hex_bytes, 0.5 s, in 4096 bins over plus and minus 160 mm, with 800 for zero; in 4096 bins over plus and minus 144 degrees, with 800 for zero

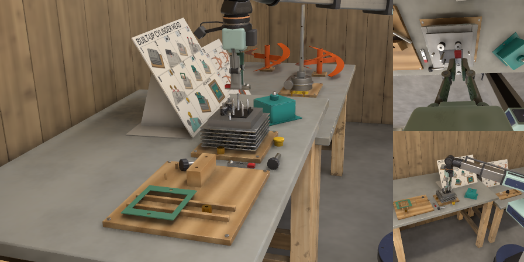R 87 300 1255, 0 100 1, 34 0 94, 12. Base. Camera 446, -1 32 95, 100 4 0

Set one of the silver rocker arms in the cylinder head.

8048008FF800800800FFF800800800
